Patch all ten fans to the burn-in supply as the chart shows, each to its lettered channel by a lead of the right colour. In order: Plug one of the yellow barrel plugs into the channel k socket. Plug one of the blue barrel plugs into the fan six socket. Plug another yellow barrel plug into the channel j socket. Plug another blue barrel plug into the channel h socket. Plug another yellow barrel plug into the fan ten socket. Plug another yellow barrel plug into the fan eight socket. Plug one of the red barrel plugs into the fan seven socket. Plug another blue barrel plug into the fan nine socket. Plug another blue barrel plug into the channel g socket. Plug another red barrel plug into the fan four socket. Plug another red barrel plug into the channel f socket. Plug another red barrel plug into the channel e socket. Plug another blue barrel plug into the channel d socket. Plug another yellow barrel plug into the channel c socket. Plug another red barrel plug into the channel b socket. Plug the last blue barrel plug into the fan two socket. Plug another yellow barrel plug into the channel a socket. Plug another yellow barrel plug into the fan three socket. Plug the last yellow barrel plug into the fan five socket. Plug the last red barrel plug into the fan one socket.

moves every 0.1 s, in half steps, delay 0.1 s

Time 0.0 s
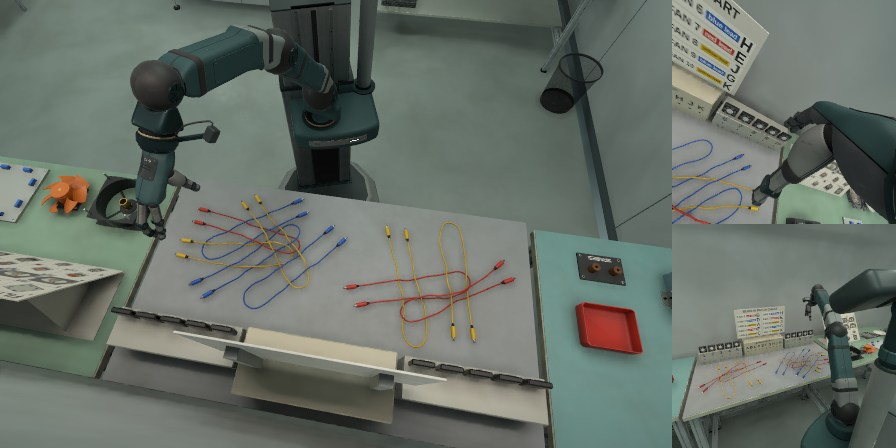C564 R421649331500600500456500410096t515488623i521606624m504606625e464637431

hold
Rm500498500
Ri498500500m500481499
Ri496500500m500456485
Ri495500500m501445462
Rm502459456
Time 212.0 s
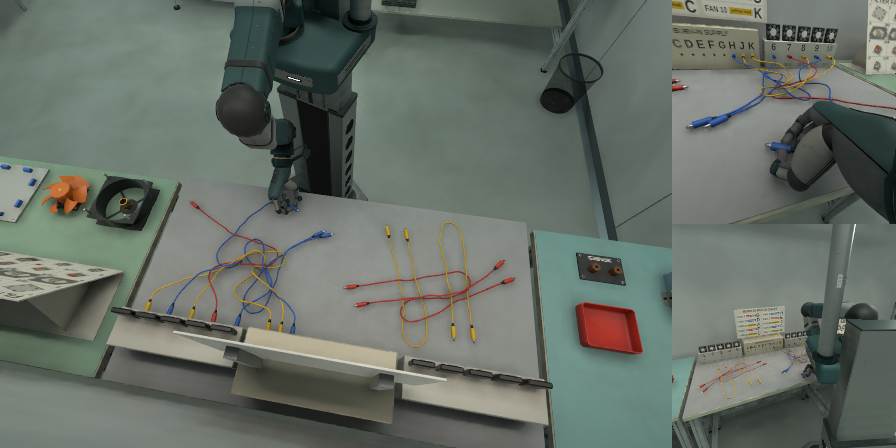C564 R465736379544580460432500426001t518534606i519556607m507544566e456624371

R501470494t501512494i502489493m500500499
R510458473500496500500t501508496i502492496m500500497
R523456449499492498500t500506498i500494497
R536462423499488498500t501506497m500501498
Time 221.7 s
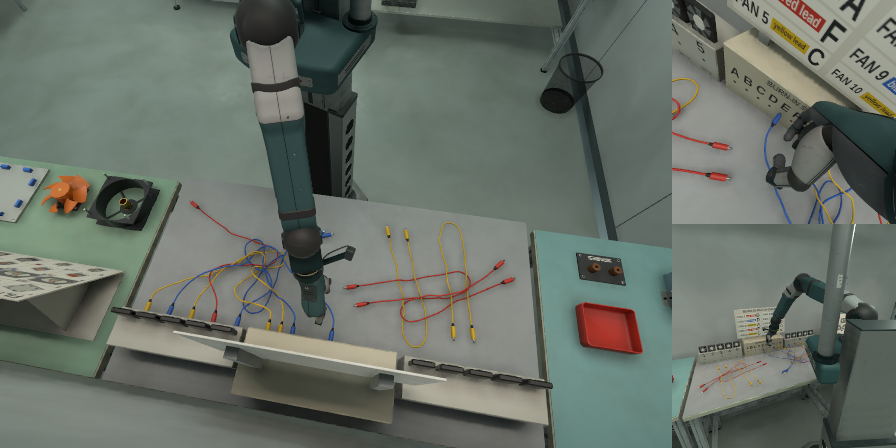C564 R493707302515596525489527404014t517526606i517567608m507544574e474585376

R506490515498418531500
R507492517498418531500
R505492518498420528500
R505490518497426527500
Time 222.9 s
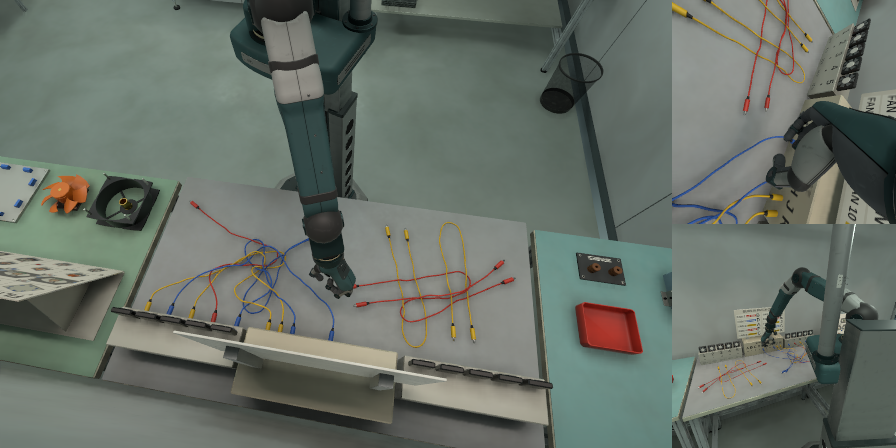C564 R492703309451587494578541453014t517526606i517567608m507544574e480579380

hold
R500500500500500500500
B494500507
B484500521
B472499536
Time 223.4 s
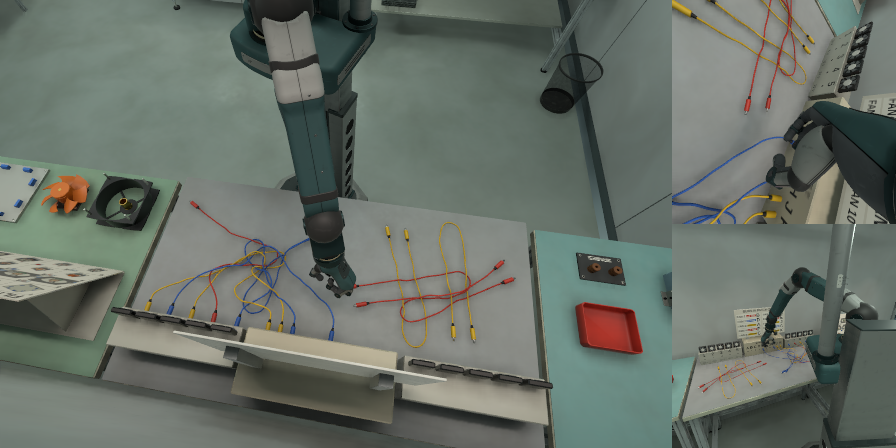C564 R493703309451587494579541454014t517526606i517567608m507544574e481579381

R505496507 B462498550
R503496505 B454497560
R501498502 B448497566
B444496570
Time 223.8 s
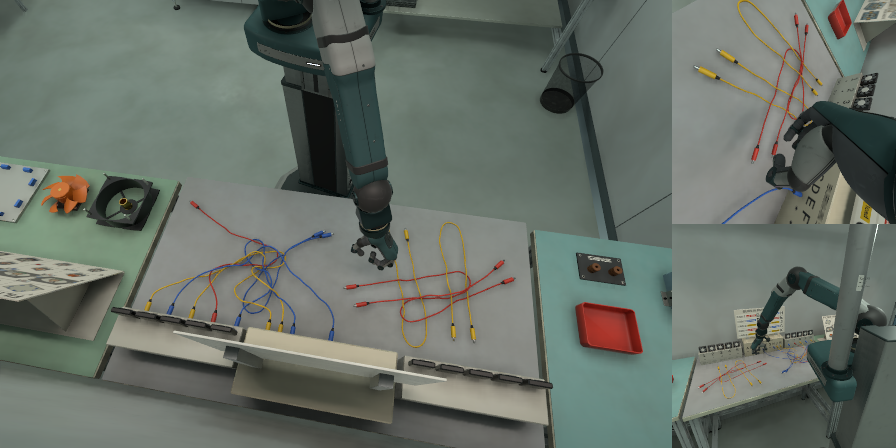C564 R527703332453587486585541467014t517526606i517567608m507544574e506579404

B443496573
B444496570
B447497565
B454497557
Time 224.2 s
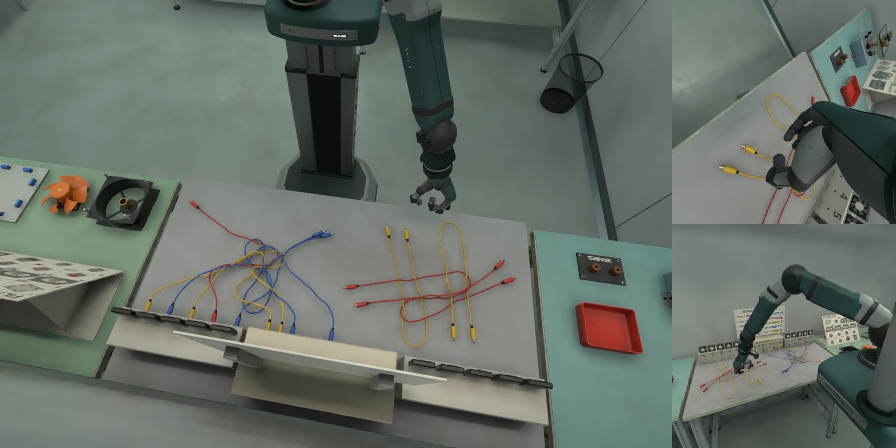C564 R565703371457587476590541486014t517526606i517567608m507544574e528579436

B462498548
B472499534
R498502497 B484499520
R497502495 B495499509
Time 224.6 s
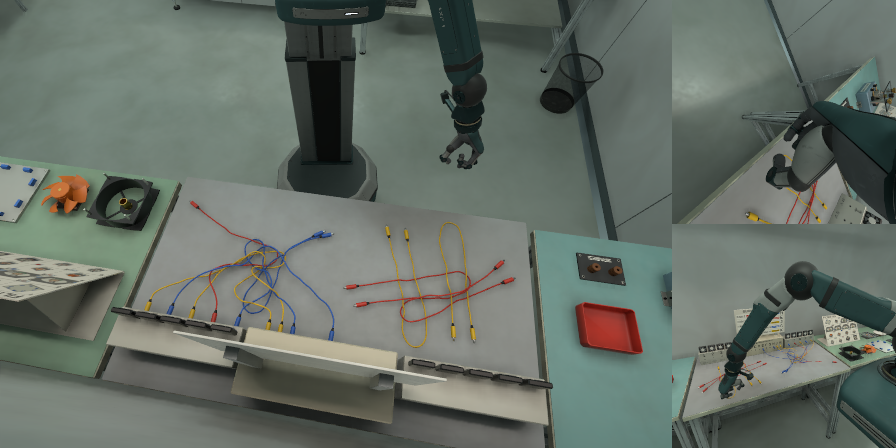C564 R583703398460587470591541498014t517526606i517567608m507544574e537579454

R498502494 B506499508
B517500517
B527500530
R503502500 B536501541
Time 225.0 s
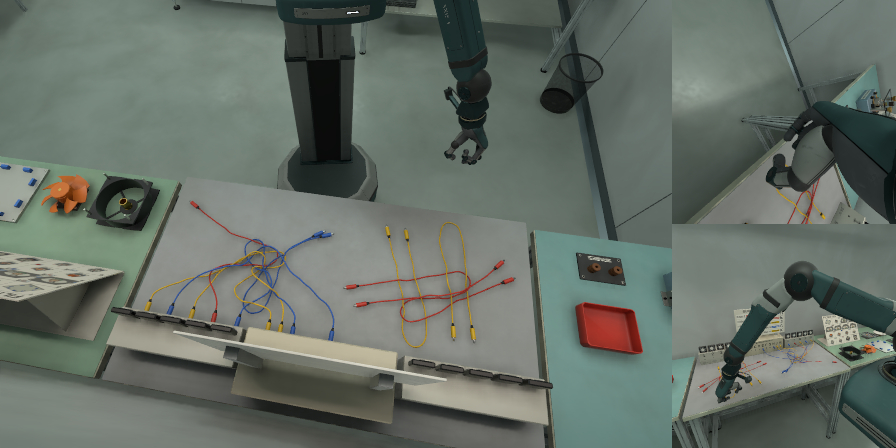C564 R587703397462587468591541502014t517526606i517567608m507544574e540579450

B544502551
B551502559
R502500499 B558503565
B563504571
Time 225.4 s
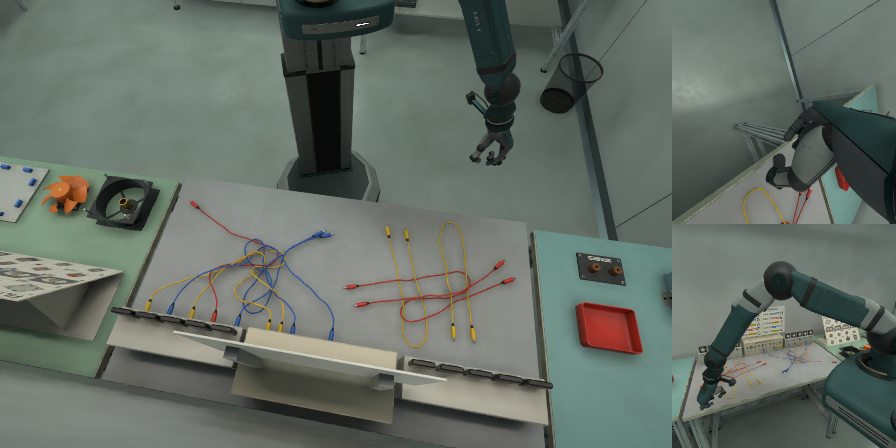C564 R607703395467587463590541515014t517526606i517567608m507544574e554579440

B567505575
B568505575
R501500502 B568505575
B566505573
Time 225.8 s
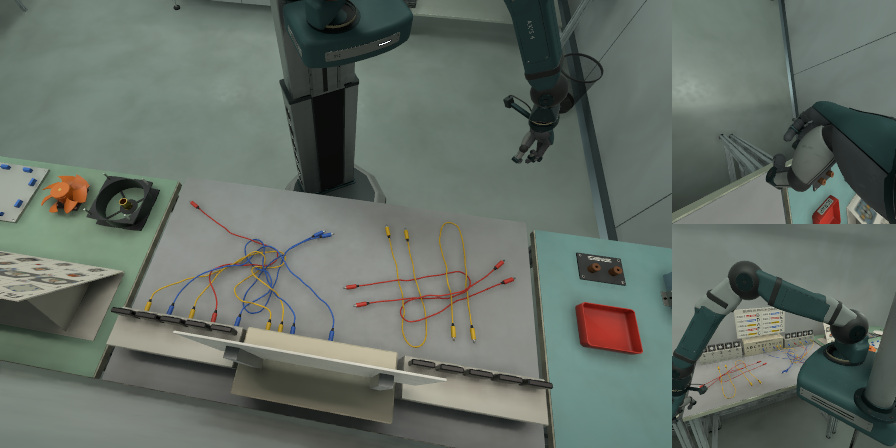C564 R638703398476587457584541535014t517526606i517567608m507544574e576579429

B563505570
B560504564
B554503557
B546503550
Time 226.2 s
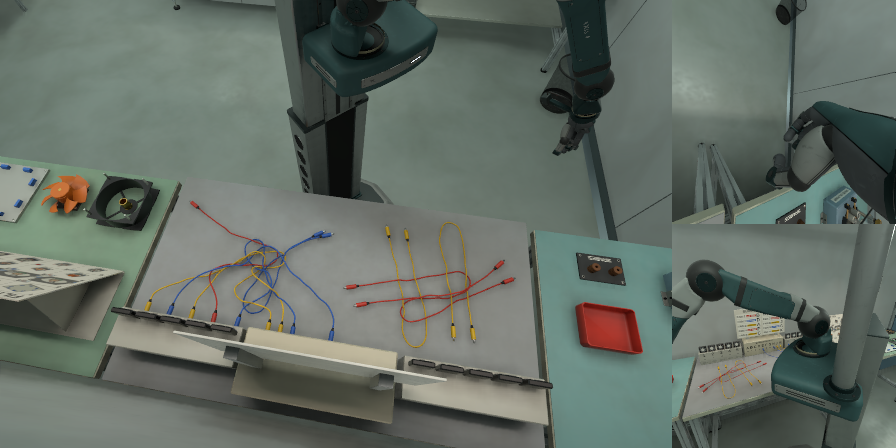C564 R662703405484587453576541550014t517526606i517567608m507544574e592579425

B538502542
R497498502 B529502530
R497498500 B520501520
B510501509
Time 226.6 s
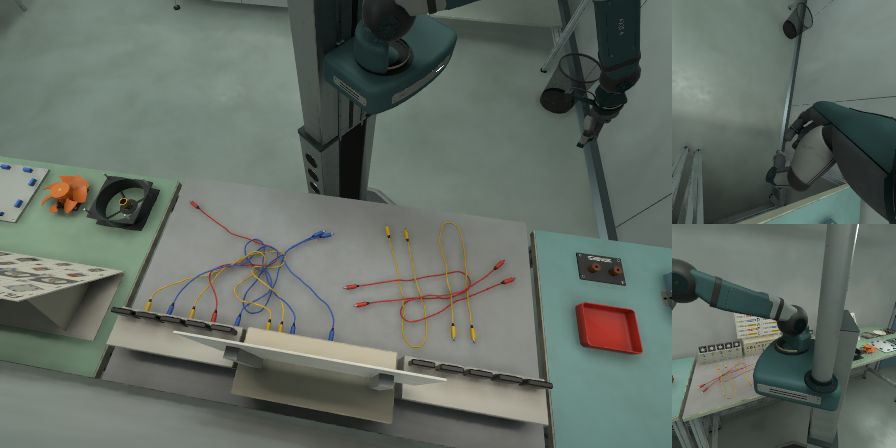C564 R679703413491587451568541561014t517526606i517567608m507544574e608579423

R498498497
R497498500
hold
hold
